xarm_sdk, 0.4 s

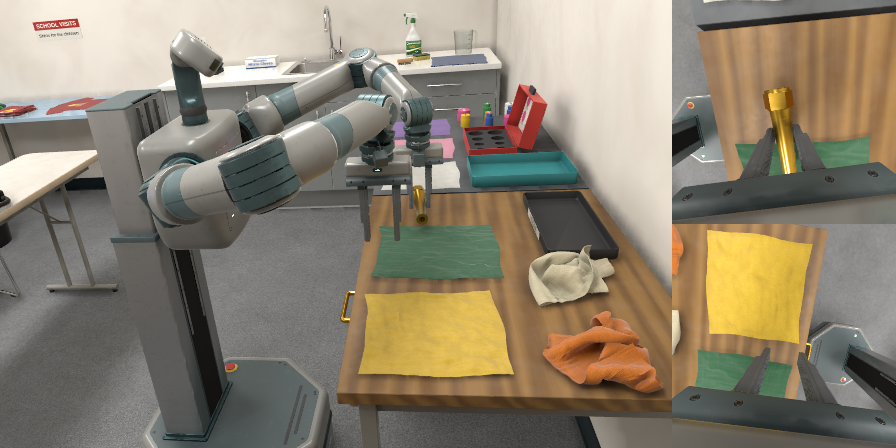R 511 -217 978, 0 0 -100, -100 0 0, 50. L 585 182 876, 0 0 -100, 100 7 0, 35. Base. Camera 604 -1266 1497, -16 89 -42, 99 14 -9
right.set_servo_cartesian([511.0, -216.7, 978.3, -179.9, 0.1, -89.8])
right.set_gripper_position(335)
left.set_servo_cartesian([585.0, 181.8, 876.2, 180.0, -0.3, 93.9])
left.set_gripper_position(234)
base.move(0.0, 0.0, 0.0)

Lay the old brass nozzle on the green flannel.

right.set_servo_cartesian([510.8, -217.3, 978.2, -179.9, 0.2, -89.8])
left.set_servo_cartesian([587.8, 92.7, 878.5, 179.8, 0.2, 96.6])
left.set_gripper_position(3)
base.move(-0.1, 0.2, 0.0)
